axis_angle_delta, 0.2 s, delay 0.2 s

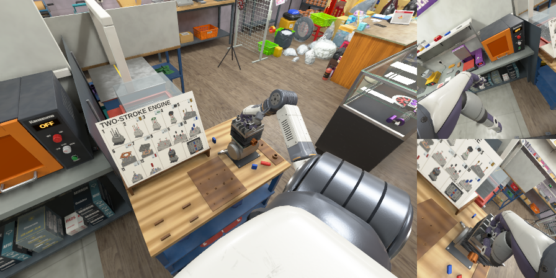R 420 -604 242, 0 0 -100, 100 -2 0, 1, tips 15 35 106, 19 59 108, 6 43 68, -10 40 60, -21 40 54. L 395 467 515, 0 -17 -98, -100 -1 0, 96, tips 15 12 123, 21 -106 124, 4 -106 125, -13 -107 122, -28 -104 102. Base. Head -44 47. Camera 107 -55 817, 49 -48 -73, -70 -72 0

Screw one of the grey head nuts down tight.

right position: -0.1 0.1 0.0; rotation: 0.00 -0.01 -1.00 50.3; gripper: 0.0; thumb: 0.7 2.9 -2.3; index: 0.7 -2.9 -2.4; middle: 0.0 0.0 -0.4; ring: 0.0 0.1 -0.3; little: 0.0 0.1 -0.3
left position: 0.1 -0.1 0.0
base: 0.0 0.0 0.0
